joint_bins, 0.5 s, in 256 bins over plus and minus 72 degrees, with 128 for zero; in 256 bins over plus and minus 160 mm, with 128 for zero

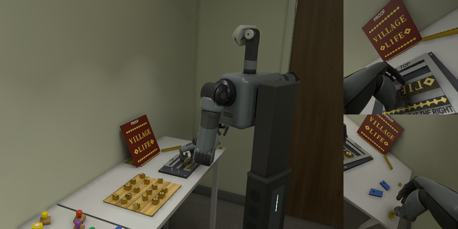R joints 16 91 -63 120 18 -18 60, 459 -313 926, 2 0 -100, 92 40 2, 16, tips 17 31 124, 25 63 125, 6 63 125, -13 41 67. L joints -2 13 -56 98 -33 -89 98, 409 64 842, 4 0 -100, -77 -64 -3, 19, tips 16 -21 124, 25 -68 125, 6 -45 63, -14 -42 57. Torso joints 789. Base. Camera -853 1256 1613, 73 -62 -27, -64 -77 2

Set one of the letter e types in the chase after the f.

128 128 128 128 128 128 128 42 128 128 128 128 128 128 128 128 128 128 128 128 117 145 131 158 129 122 117 46 129 123 128 128 128 128 128 128 133 128 130 133 128 128 128 128
